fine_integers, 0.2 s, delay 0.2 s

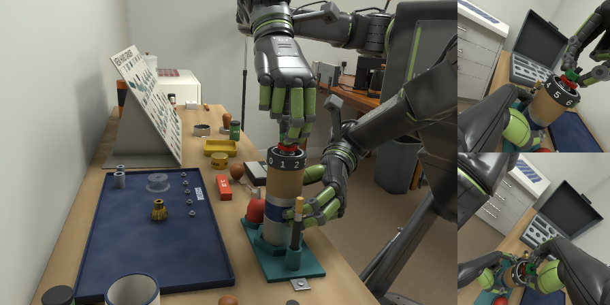R 521 22 197, 0 0 -100, 32 95 0, 19, tips 15 30 124, 24 64 125, 6 64 125, -10 42 56, -22 42 51. L 519 24 73, 90 -23 -38, -24 -97 0, 47, tips 15 -16 124, 23 -78 125, 7 -78 125, -10 -42 56, -22 -42 51. Base. Camera 859 405 350, -49 -80 -35, -86 51 3
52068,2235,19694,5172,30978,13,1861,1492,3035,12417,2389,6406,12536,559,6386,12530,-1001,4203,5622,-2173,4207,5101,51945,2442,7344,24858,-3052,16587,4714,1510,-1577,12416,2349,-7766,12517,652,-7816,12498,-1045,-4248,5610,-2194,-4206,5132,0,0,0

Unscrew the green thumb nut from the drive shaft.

51964,2278,19626,-6897,30669,-78,387,1615,4610,11921,2271,5635,12323,638,5645,12302,-1042,4161,5667,-2136,4207,5092,51843,2398,7126,24876,-3107,16514,3233,1348,-4570,11621,2169,-6057,12161,585,-6114,12073,-1019,-4236,5620,-2123,-4117,5196,-1,-6,-2
